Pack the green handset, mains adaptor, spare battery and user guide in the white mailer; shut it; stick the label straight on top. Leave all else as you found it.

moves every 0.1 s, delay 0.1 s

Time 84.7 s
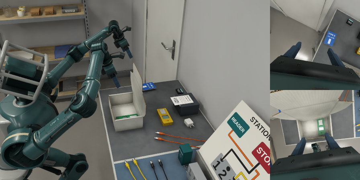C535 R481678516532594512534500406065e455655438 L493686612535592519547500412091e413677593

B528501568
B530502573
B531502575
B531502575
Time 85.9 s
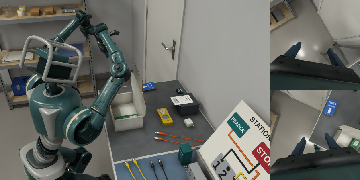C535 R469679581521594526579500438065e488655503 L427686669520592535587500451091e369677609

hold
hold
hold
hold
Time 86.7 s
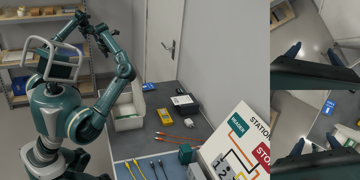C535 R471675570519594528583500444076e495652497 L426686669519592535587500451091e368677609

R512485450500493501500e522490454
R512484450499493501500e518491452
R512484449499493500500e515494453
R512484449499492500500e512495452
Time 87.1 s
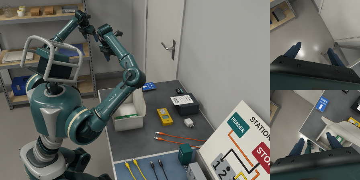C535 R477668548516594530588500453076e505647476 L426686669519592535587500451091e368677609

R512484450499492500500e510498452
R512484449500493500500e508501454
R512484449500493500500e504502452
R513484450499493501500e503505455
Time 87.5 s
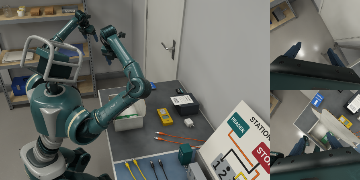C535 R482661526513594532593500463076e510646455 L426686669519592535587500451091e368677609

R514484451499493501500
R518485452499492500500e503512463
R527486458500491500500e501512465
R536488466500491500500e502513473
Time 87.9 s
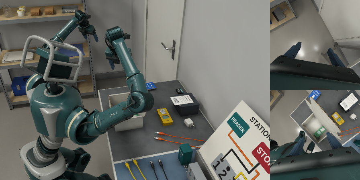C535 R490654505509594533597500474076e511650437 L426686669519592535587500451091e368677609

R545492479499491500500e501510482
R551495492499492500500e499505490
R553498502500493499500e501502500
R553501508500493499500e504501508
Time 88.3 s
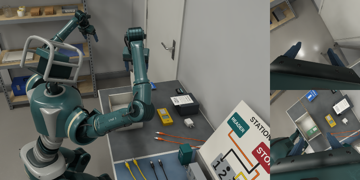C535 R509650498503594534599501487076e511654428 L426686669519592535587500451091e368677609

R553507510500493499500e505501510
R552513510500493499500e505502509
R549521507500492499500e507507508
R546528504500492499500
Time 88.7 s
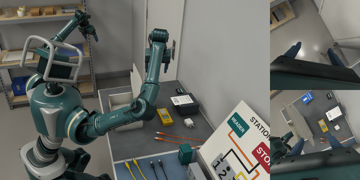C535 R532654502500594534600501499076e513655431 L426686669519592535587500451091e368677609

R542535501500493499500
R537539499500493499500
R533542496500493499500
R531544495500494500500
